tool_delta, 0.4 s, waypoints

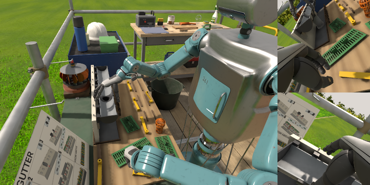R -147 518 680, -14 94 -30, -96 -21 -19, 96, tips 15 -12 123, 23 104 125, 7 105 125. L 2 600 359, 0 100 2, 56 1 -83, 16, tips 15 -31 124, 24 -63 125, 6 -62 125. Base. Camera 1456, 2 57 82, 100 -4 0

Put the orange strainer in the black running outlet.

R505503484503501492487t500512501i501489500m500489500 L500500500500500500499t500500500i500500500m500500500 B500500500
